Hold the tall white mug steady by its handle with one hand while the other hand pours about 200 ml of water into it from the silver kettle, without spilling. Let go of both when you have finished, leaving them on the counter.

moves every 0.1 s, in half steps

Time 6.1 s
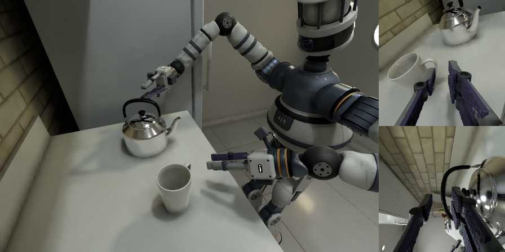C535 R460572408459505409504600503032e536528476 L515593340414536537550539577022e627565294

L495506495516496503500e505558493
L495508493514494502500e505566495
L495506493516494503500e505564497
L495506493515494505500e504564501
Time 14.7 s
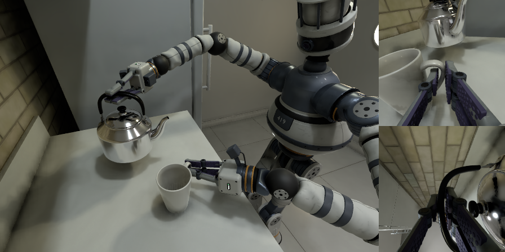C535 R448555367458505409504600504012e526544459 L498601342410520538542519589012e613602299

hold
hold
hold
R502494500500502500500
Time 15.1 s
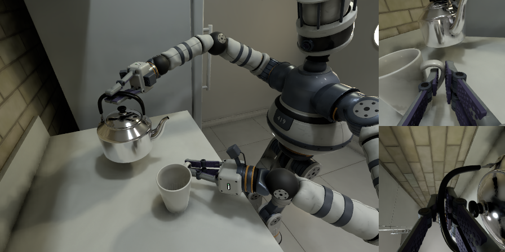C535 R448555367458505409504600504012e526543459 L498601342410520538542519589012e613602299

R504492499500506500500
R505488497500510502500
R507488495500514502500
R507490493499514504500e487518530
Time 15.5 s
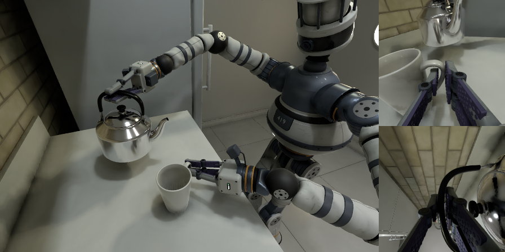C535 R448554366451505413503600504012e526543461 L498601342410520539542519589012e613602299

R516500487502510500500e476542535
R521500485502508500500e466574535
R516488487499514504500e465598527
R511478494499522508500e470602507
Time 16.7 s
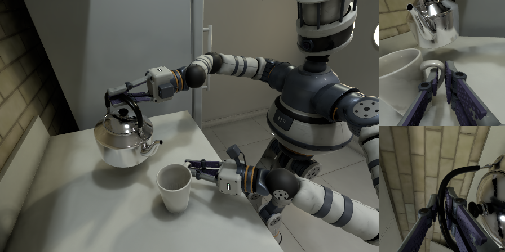C535 R454551357414499449494599509012e521561453 L498601342410520539542519589012e613602299

R523492473508520512500e527462446
R527496470508516512500e525474447
R532494469510512514500e524480453
R531494471510506514500e522482463
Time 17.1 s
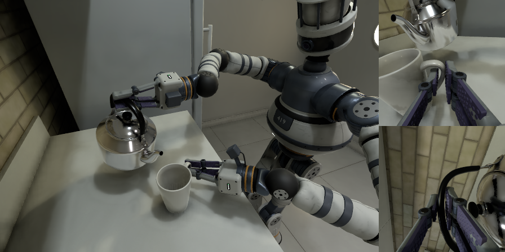C535 R459551351409496458488598516012e526556442 L498601343410520539542519589012e613602299

R528496476510504514500e519484473
R524496480510500514500e515486480
R519502485511500510500e511490486
R514496490e510488491
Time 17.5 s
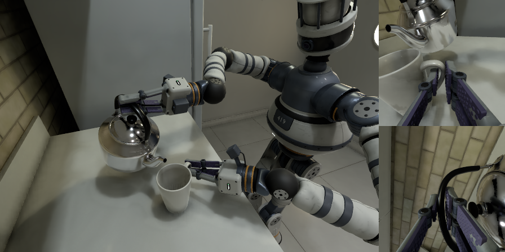C535 R463551348410492458481596521012e529553438 L498601342410520539542519589012e613602299

R507496495505500505500e507488495
Re505494497
R502494500503500505500
hold
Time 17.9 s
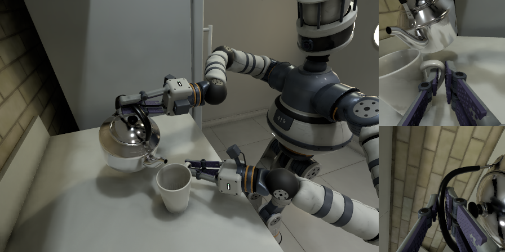C535 R464551347410491458480595522012e530552437 L498601342410520539542519589011e613602299

R502494500
hold
hold
hold
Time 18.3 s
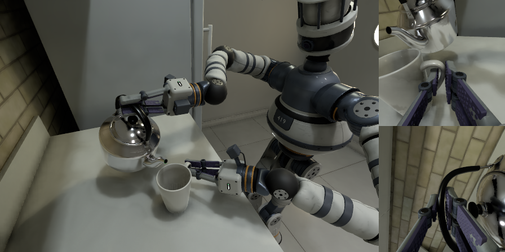C535 R464552347410491458480595523012e530552437 L498601342410520539542519589011e613602299

hold
R502494500501500504500
hold
hold
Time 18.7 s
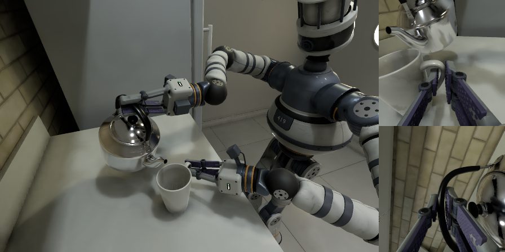C535 R464551347410490458480595522012e530552437 L498601342410520539542519589011e613602299

R504494499505500505500
R507492497507500507500e507486497
R511490494510500512500e512482492
R516492490512500514500e514482490
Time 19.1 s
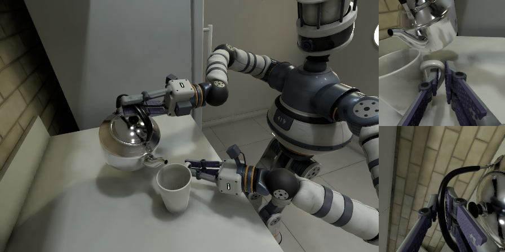C535 R465551346410489458477594525012e531551437 L498601343410520539542519589012e613602299

R518488487513500518500e519480485
R519490485515500519500e521478481
R519490485515500517500e521480481
R516490487515500517500e519482483
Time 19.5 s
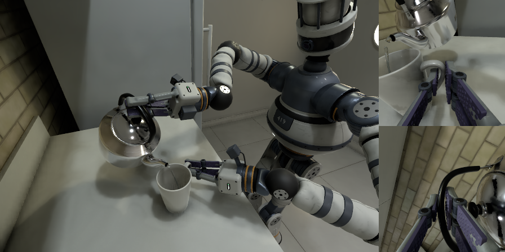C535 R468551344411484456468589533012e534547433 L498601343410520539542519589012e613602299

R514490490512500514500e516484487
R509494493508500512500e514490490
R507494497505500507500e509492493
hold
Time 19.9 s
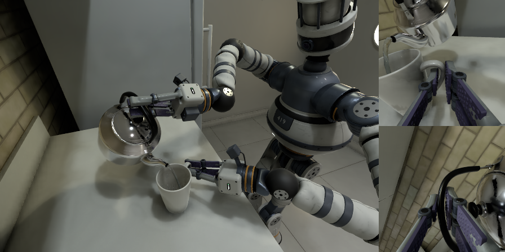C535 R470549342412481456463585537012e537545431 L498601342410520539542519589011e613602299

R500498500505500505500
hold
hold
hold
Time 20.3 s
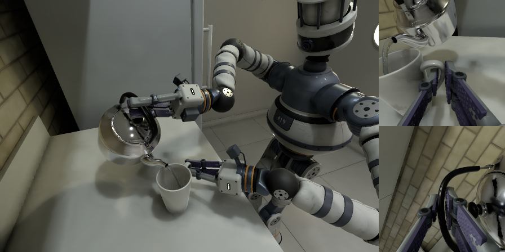C535 R470550342413481455463585537012e537545431 L498601342410520539542519589011e613602299

hold
hold
hold
hold
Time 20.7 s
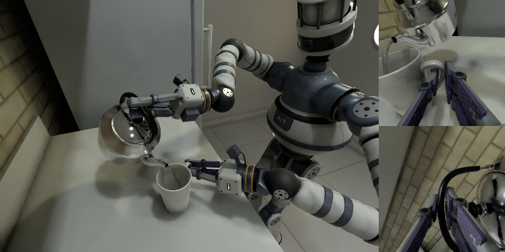C535 R470550342413481455463585537012e537545431 L498601342410520539542519589011e613602299

hold
hold
hold
hold
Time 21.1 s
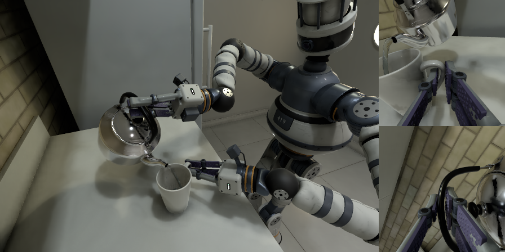C535 R470550342413481455463585537012e537545431 L498601342410520539542519589011e613602299

hold
hold
hold
hold
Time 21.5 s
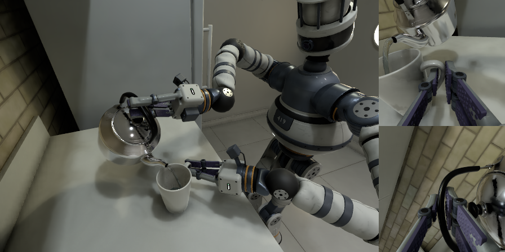C535 R470550342413481455463585537012e537545431 L498601342410520539542519589012e613602299

hold
hold
hold
hold
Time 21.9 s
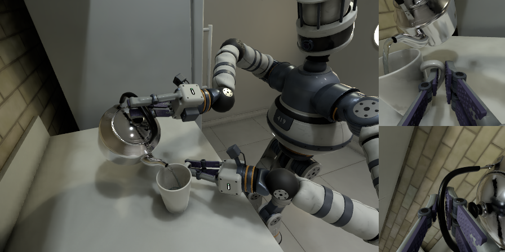C535 R470550342413481455463585537012e537545431 L498601342410520539542519589012e613602299

hold
hold
hold
hold
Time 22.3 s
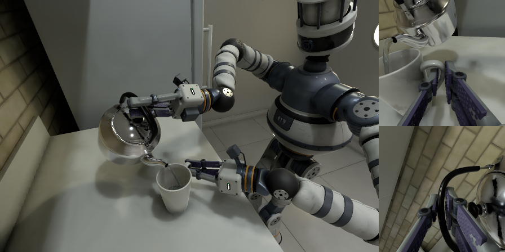C535 R470550342413481455463585537012e537545431 L498601342410520539542519589012e613602299

hold
hold
hold
hold
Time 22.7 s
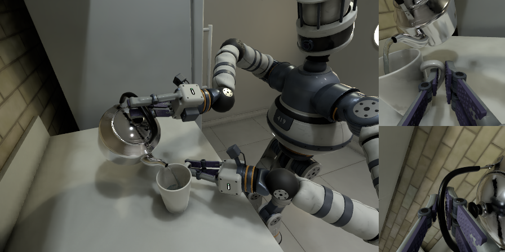C535 R470550342413481455463585537012e537545431 L498601342410520539542519589012e613602299

hold
hold
hold
hold
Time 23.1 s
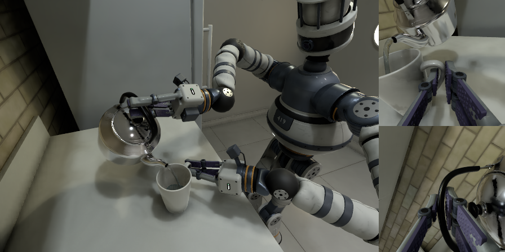C535 R470550342413481455463585537012e537545431 L498601342410520539542519589012e613602299

hold
hold
hold
hold
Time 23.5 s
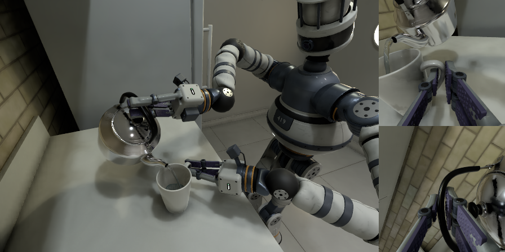C535 R470550342413481455463585537012e537545431 L498601342410520539542519589012e613602299

hold
hold
hold
hold
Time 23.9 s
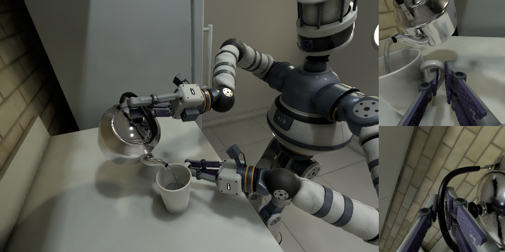C535 R470550342413481455463585537012e537545431 L498601342410520539542519589012e613602299

hold
hold
hold
hold
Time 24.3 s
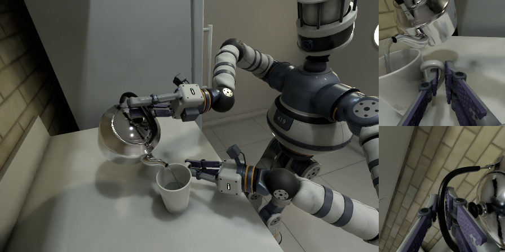C535 R470550342413481455463585537012e537545431 L498601342410520539542519589012e613602299

hold
hold
hold
hold
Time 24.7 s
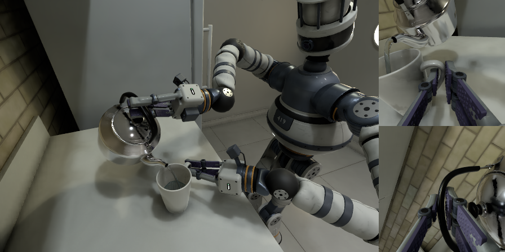C535 R470550342413481455463585537012e537545431 L498601342410520539542519589012e613602299

hold
hold
hold
hold
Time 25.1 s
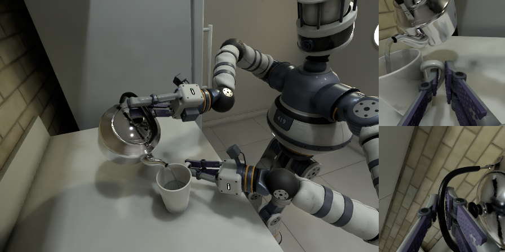C535 R470550342413481455462585537012e537545431 L498601342410520539542519589012e613602299

hold
hold
hold
hold
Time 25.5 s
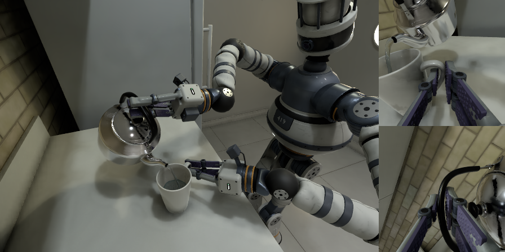C535 R470550342413481455462585537012e537545431 L498601342410520539542519589012e613602299

hold
hold
hold
hold
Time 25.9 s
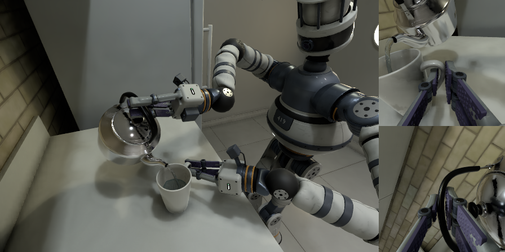C535 R470550342413481455462585537012e537545431 L498601342410520539542519589012e613602299

hold
hold
hold
hold
